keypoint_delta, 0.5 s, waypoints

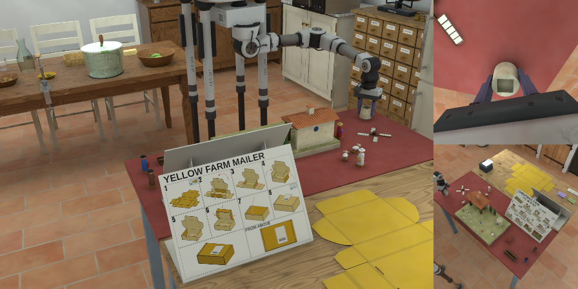R 641 815 1833, 0 100 -1, -77 1 63, 49. Base. Camera 847, -2 46 89, 100 5 0

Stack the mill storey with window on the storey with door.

R501484500491500508507499495 B501500500
